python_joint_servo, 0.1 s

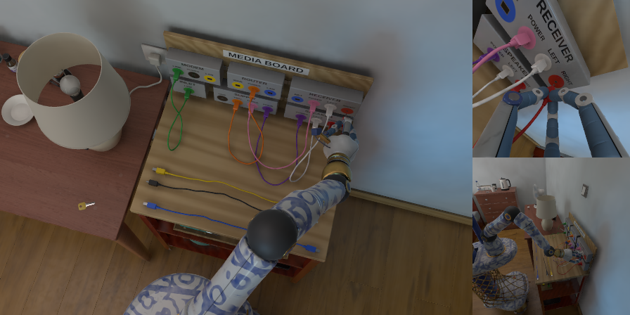R joints 33 46 -5 96 -52 -36 98, 679 -333 955, 89 -13 -43, 7 -90 42, 5, tips 0 -13 146, 4 2 142, -10 9 146. Torso joints 523. Base. Camera 92 -105 2248, 33 4 -94, 12 -99 0
arm.servo_j([0.583, 0.795, -0.092, 1.672, -0.905, -0.628, 1.715])
arm.gripper.move(0.005)
arm.move_thumb(0.000, -0.013, 0.146)
arm.move_index(0.004, 0.002, 0.142)
arm.move_middle(-0.010, 0.009, 0.146)
torso.move(0.523)
base.move(0.000, 0.000, 0.000)

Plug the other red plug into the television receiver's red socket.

arm.servo_j([0.580, 0.811, -0.088, 1.646, -0.894, -0.621, 1.717])
arm.gripper.move(0.000)
arm.move_thumb(0.000, 0.000, 0.139)
arm.move_index(-0.002, 0.000, 0.139)
arm.move_middle(0.004, -0.004, 0.136)
